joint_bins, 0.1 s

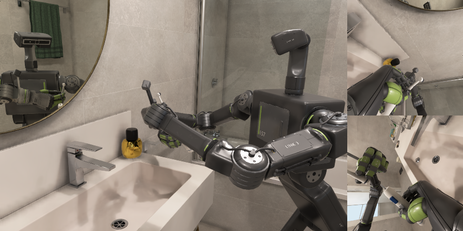R joints 23 58 -17 104 133 -72 51, 389 -182 177, -48 87 10, 72 46 -53, 21, tips 15 28 124, 21 64 126, 4 64 125, -12 63 122, -28 61 110. L joints 78 8 -63 69 -51 56 -129, 459 -183 289, -73 -68 3, -62 68 38, 5, tips 16 -36 124, 24 -56 125, 6 -56 125, -10 -43 56, -22 -42 51. Torso joints 409. Camera 733 794 509, -30 -92 -24, -95 31 2

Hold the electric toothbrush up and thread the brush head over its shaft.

128 128 128 128 128 128 128 15 128 128 128 128 128 128 128 128 128 128 128 128 128 128 128 128 129 127 130 127 127 130 0 128 128 128 128 128 128 128 128 128 128 128 128 128 128 128 128
